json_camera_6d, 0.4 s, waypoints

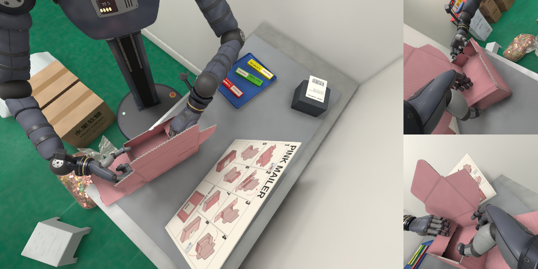R -234 88 682, 81 -43 40, 56 79 -27, 46, tips 21 5 123, 15 90 124, 6 43 75, -10 40 66, -21 39 60. L -67 -2 737, 5 50 86, 79 -55 27, 55, tips 15 -12 124, 21 -83 126, 4 -81 126, -12 -82 122, -28 -84 109. Camera 1617, 7 -34 -94
{"right": {"position": [-0.234, 0.088, 0.682], "rotation": [0.200, -0.438, -0.877, 0.557, 0.787, -0.266], "gripper": 0.046, "thumb": [0.021, 0.005, 0.123], "index": [0.015, 0.090, 0.124], "middle": [0.006, 0.043, 0.075], "ring": [-0.010, 0.040, 0.066], "little": [-0.021, 0.039, 0.060]}, "left": {"position": [-0.067, -0.002, 0.737], "rotation": [-0.616, -0.664, 0.424, 0.786, -0.554, 0.274], "gripper": 0.055, "thumb": [0.015, -0.012, 0.124], "index": [0.021, -0.083, 0.126], "middle": [0.004, -0.081, 0.126], "ring": [-0.012, -0.082, 0.122], "little": [-0.028, -0.084, 0.109]}}

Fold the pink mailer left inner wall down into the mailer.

{"right": {"position": [-0.234, 0.091, 0.688], "rotation": [0.206, -0.429, -0.880, 0.557, 0.790, -0.255], "gripper": 0.047, "thumb": [0.015, 0.006, 0.123], "index": [0.013, 0.091, 0.123], "middle": [0.006, 0.043, 0.075], "ring": [-0.010, 0.040, 0.066], "little": [-0.021, 0.039, 0.060]}, "left": {"position": [-0.065, 0.003, 0.746], "rotation": [-0.583, -0.705, 0.404, 0.795, -0.599, 0.101], "gripper": 0.048, "thumb": [0.015, -0.015, 0.124], "index": [0.021, -0.079, 0.126], "middle": [0.004, -0.076, 0.126], "ring": [-0.012, -0.073, 0.122], "little": [-0.028, -0.075, 0.109]}}
